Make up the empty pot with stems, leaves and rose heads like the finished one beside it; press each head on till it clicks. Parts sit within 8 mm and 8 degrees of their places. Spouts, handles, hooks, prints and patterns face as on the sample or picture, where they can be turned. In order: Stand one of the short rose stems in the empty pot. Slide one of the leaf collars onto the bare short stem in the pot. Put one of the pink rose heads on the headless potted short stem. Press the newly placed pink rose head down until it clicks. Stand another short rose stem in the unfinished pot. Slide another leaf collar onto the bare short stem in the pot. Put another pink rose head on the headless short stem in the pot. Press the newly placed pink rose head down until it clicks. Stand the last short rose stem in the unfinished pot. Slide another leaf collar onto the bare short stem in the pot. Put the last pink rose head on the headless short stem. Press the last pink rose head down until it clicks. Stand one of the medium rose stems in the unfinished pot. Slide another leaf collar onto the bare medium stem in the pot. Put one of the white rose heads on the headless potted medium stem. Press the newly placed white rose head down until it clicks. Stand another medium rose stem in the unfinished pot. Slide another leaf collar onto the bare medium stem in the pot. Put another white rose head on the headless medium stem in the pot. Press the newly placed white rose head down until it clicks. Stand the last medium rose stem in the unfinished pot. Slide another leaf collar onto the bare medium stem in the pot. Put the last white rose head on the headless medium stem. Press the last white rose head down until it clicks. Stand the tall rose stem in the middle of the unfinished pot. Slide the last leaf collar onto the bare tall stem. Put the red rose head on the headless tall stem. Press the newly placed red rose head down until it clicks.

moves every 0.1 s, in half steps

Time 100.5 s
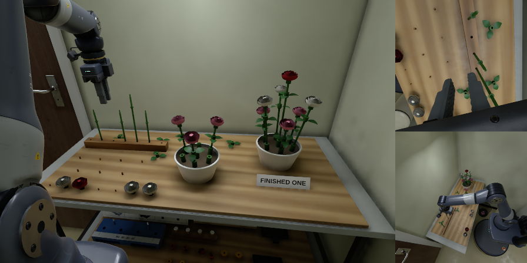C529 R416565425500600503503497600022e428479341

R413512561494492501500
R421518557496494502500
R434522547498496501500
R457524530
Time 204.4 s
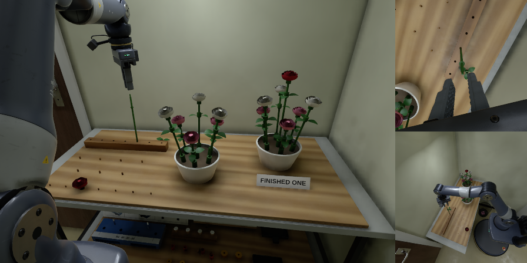C529 R437557433500600500450500586022e435485349

R494536501
R496546500
R499544498
R501534497
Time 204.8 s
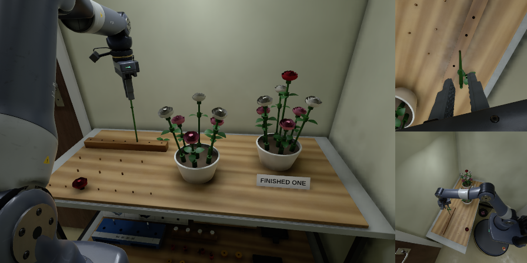C529 R436567433500600500450500586022e435486351

R501520497
R501508497
hold
hold
R502498499500500500478
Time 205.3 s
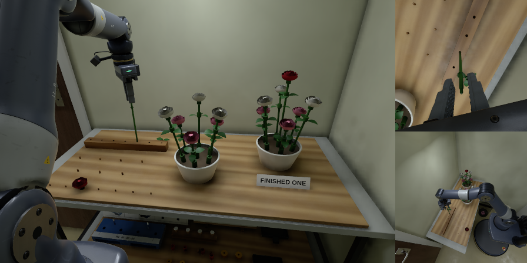C529 R436569433500600500450500586022e435487351

hold
hold
hold
hold
